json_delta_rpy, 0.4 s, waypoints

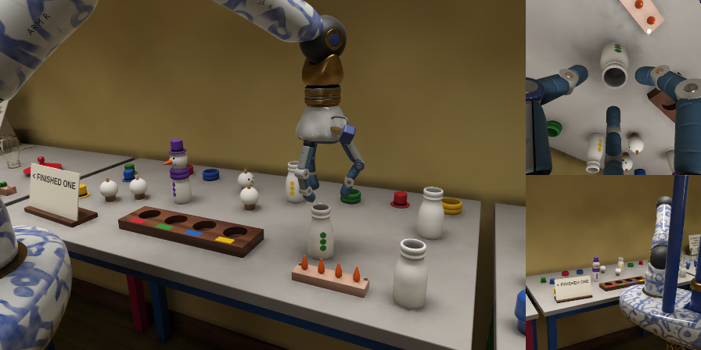R 313 -491 137, -1 0 -100, 13 99 -1, 56, tips 0 -39 147, 30 17 147, -30 17 147. Base. Camera -381 -463 392, 94 11 -31, 10 -99 -4

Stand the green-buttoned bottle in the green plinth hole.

{"arm": {"position": {"x": 1.0, "y": 1.8, "z": -6.9}, "rotation": {"roll": 0.0, "pitch": 0.0, "yaw": -5.4}, "grip": 0.37, "thumb": {"thumb_x": 0.0, "thumb_y": 1.6, "thumb_z": 0.0}, "index": {"index_x": -1.9, "index_y": -1.6, "index_z": -0.3}, "middle": {"middle_x": 1.9, "middle_y": -1.6, "middle_z": -0.3}}}
